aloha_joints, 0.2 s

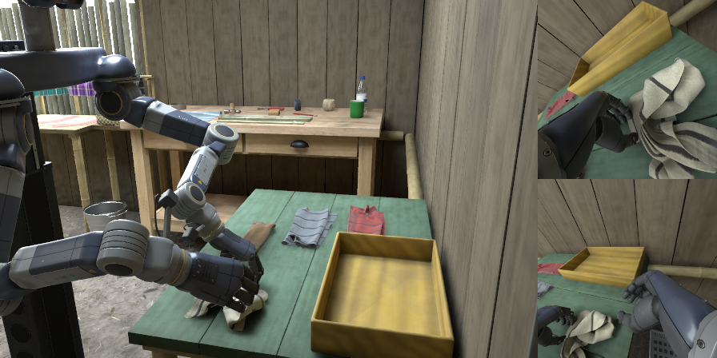R joints 60 40 -54 84 73 -68 12, 555 -224 143, 0 71 -71, 100 0 0, 24, tips 15 27 124, 21 66 125, 4 66 125, -13 67 122, -28 69 109. L joints 7 64 -101 82 27 -81 101, 494 -23 16, 2 0 -100, -98 -21 -2, 26, tips 15 -26 125, 21 -68 125, 4 -67 125, -12 -66 122, -28 -69 109. Torso joints 570. Base. Camera 816 -923 580, -25 92 -30, 97 26 -2
[0.119, 1.123, -1.771, 1.438, 0.469, -1.416, 1.760, 0.27, 0.015, -0.026, 0.125, 0.021, -0.068, 0.125, 0.004, -0.067, 0.125, -0.012, -0.066, 0.122, -0.028, -0.069, 0.109, 1.047, 0.698, -0.937, 1.473, 1.266, -1.180, 0.201, 0.25, 0.015, 0.027, 0.124, 0.021, 0.066, 0.125, 0.004, 0.066, 0.125, -0.013, 0.067, 0.122, -0.028, 0.069, 0.109, 0.570, 0.000, 0.000, 0.000]

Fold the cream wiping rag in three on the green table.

[0.121, 1.120, -1.776, 1.429, 0.464, -1.408, 1.759, 0.18, 0.015, -0.031, 0.124, 0.021, -0.063, 0.125, 0.004, -0.063, 0.125, -0.012, -0.060, 0.122, -0.028, -0.064, 0.109, 1.046, 0.699, -0.937, 1.471, 1.266, -1.180, 0.201, 0.25, 0.015, 0.028, 0.124, 0.021, 0.066, 0.125, 0.004, 0.067, 0.125, -0.013, 0.067, 0.122, -0.028, 0.069, 0.109, 0.570, 0.000, 0.000, 0.000]
